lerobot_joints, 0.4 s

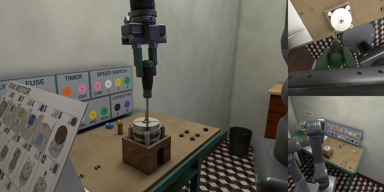R joints -24 20 86 3 77 -126, 466 118 314, -7 2 -100, -51 -86 2, 32. Torso joints 503. Base. Camera 243 608 381, 41 -88 -24, -91 -42 -1
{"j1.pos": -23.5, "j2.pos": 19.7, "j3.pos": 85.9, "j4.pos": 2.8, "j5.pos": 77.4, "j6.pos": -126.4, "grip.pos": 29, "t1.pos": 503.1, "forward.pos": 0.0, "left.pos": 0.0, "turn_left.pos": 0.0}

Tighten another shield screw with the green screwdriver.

{"j1.pos": -22.8, "j2.pos": 18.8, "j3.pos": 87.2, "j4.pos": 4.1, "j5.pos": 74.9, "j6.pos": -90.5, "grip.pos": 21, "t1.pos": 502.9, "forward.pos": -0.1, "left.pos": -0.1, "turn_left.pos": 0.0}
